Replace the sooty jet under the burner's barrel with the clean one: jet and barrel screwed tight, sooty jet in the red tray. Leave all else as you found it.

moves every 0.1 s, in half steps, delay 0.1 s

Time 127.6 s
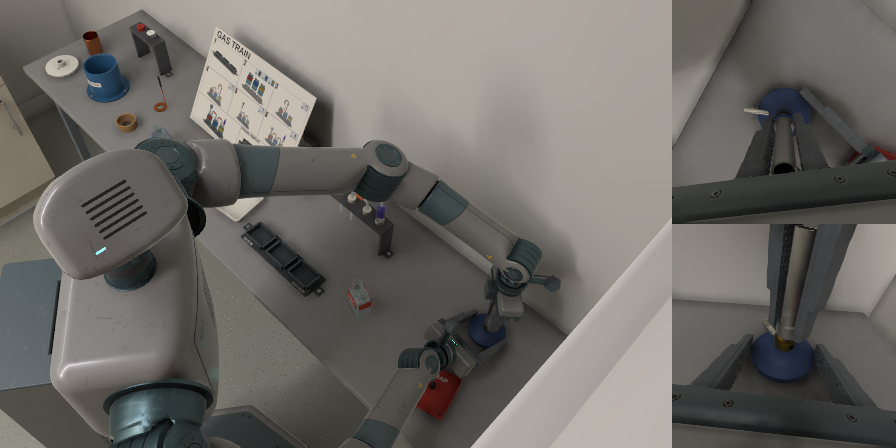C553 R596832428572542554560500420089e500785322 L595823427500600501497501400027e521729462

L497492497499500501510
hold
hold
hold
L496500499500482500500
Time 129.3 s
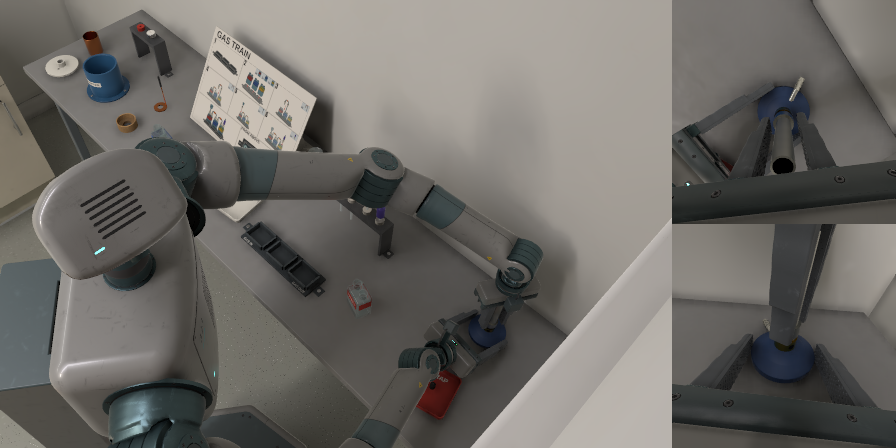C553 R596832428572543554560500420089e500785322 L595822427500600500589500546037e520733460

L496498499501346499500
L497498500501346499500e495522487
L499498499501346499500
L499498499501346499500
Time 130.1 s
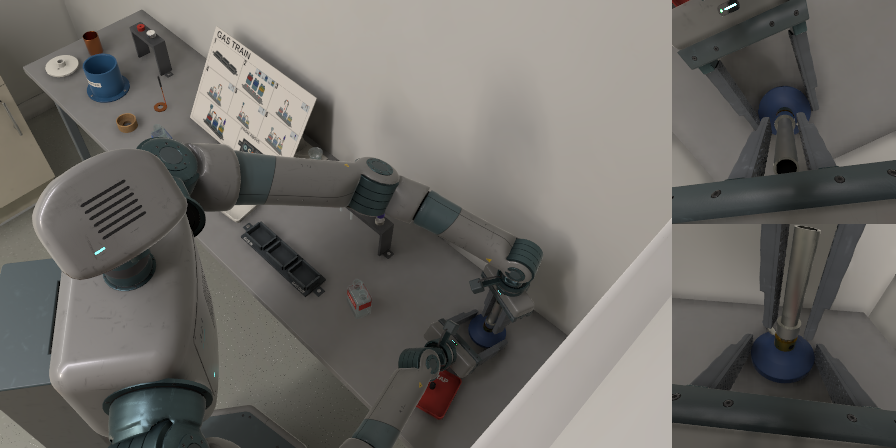C553 R596832428572543554560500420089e500785322 L595823426500600500432500574037e518739459

L496498499501346499500
L497498500501344499500
L497498500501344499500
L499498499500354500500
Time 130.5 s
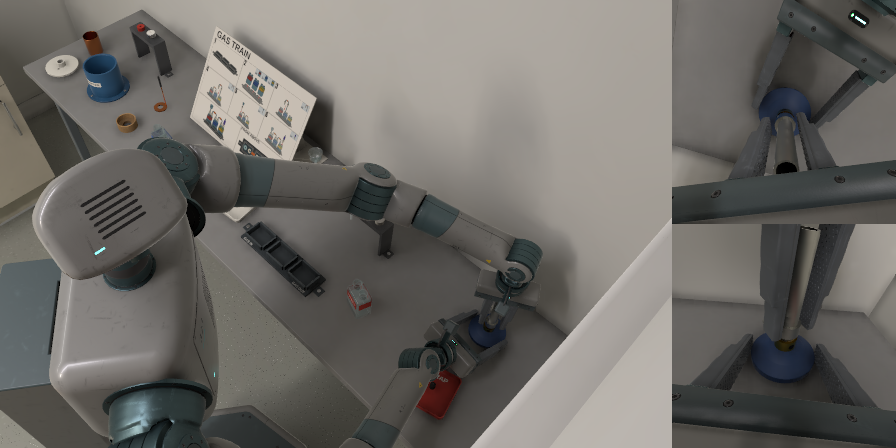C553 R596832428572543554560500420089e500785322 L595823427500600500400500507037e517742458

L497498497500380500500
L497498500500412500463
L496498499500448500500
hold
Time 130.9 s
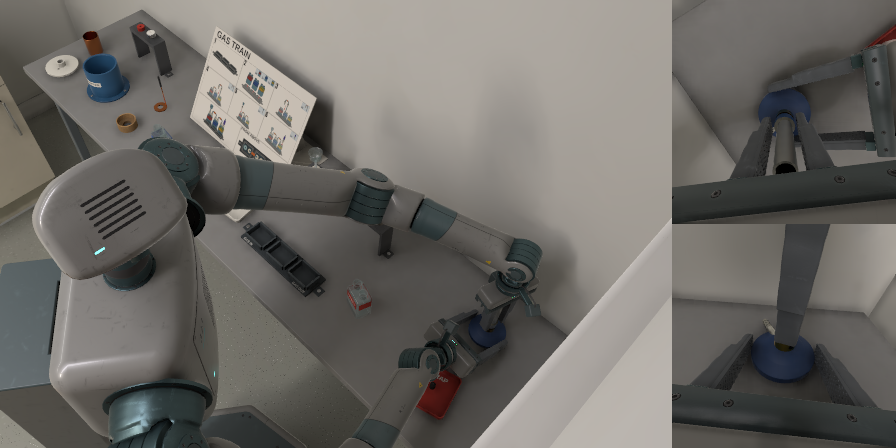C553 R596832428572543554560500420089e500785322 L595823426500600500416500446027e516744457

hold
L496498499501516499500
L496498499500562500500
L496498499500606500500
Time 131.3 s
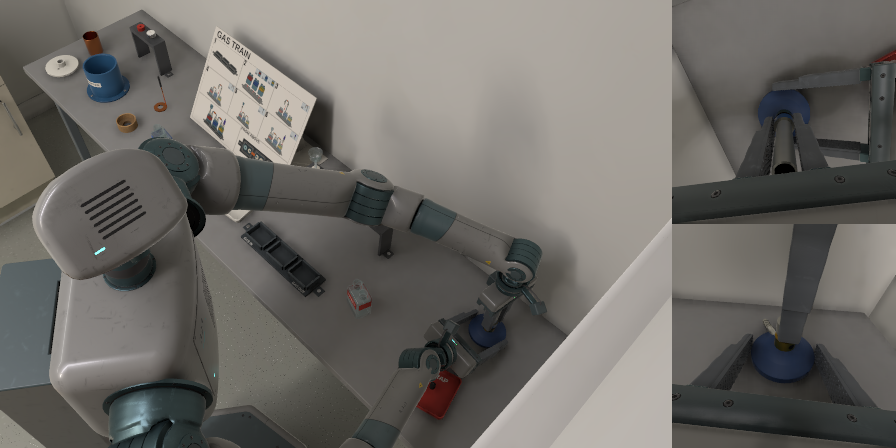C553 R596832428572543554560500420089e500785322 L595823426500600500417500444027e516744457

L499498499500634500500
L499498499500646500500
L499498499500650500500
L500498500500652500500
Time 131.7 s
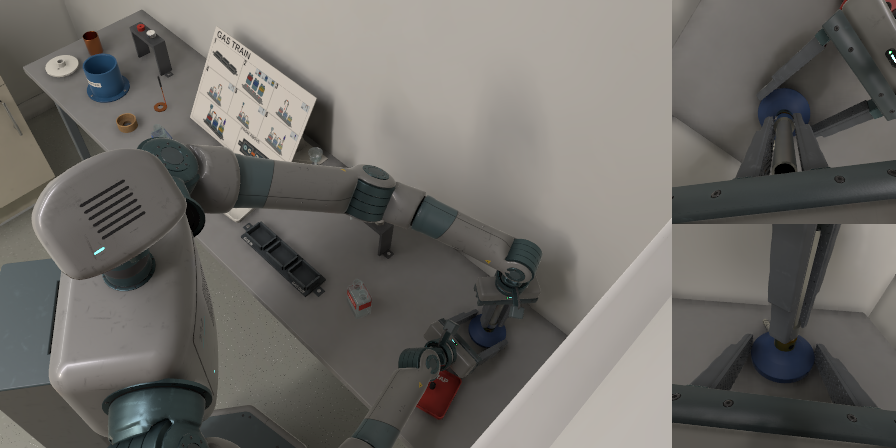C553 R596832428572543554560500420089e500785323 L595823426500600500403500523027e517741458

L500498500500654500500
L500498500500654500500
L500500500501654499500
L500500497501652499500
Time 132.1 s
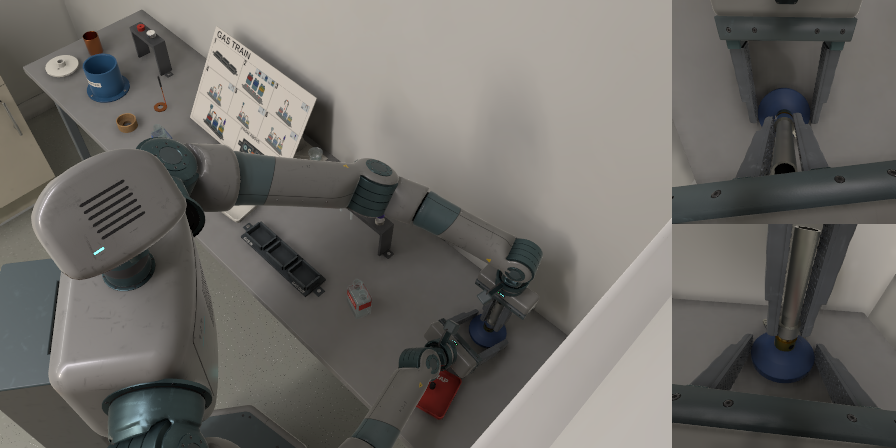C553 R596832428572543554560500420089e500785323 L595823427499600500445500583027e518737459

L500500497500652500500
L500498497500652500500
L501498496500654500500
L501500496500654500500
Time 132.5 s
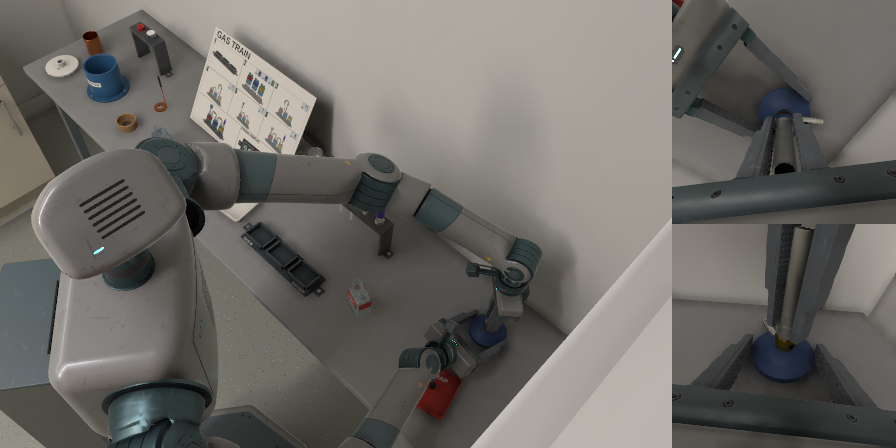C553 R596832428573542554560500420089e500785323 L595823427499600500536500593027e519735460

L501498496500654500500
L500498494499654499500e508496491
L500498494499654499500
L500500494500654500500
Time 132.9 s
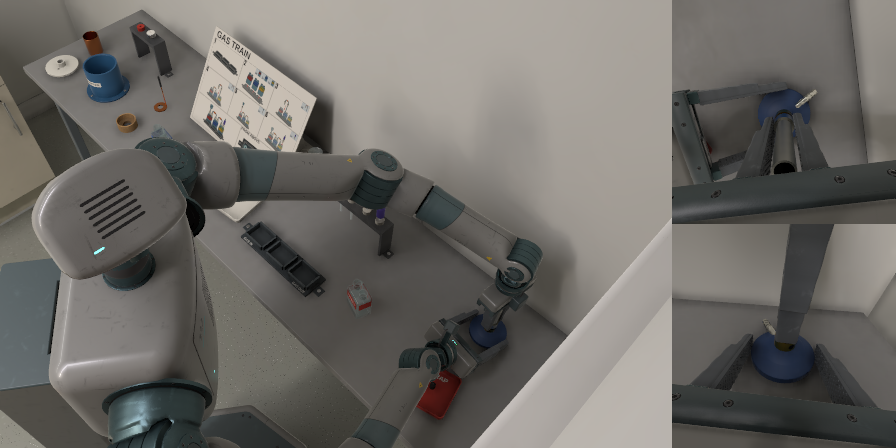C553 R597832428573542554560500420089e500785323 L595823427500600501590500544027e520733461

L498500493499654501500
L498500493499652501500
L497500494499652501500
L497500494499654501500
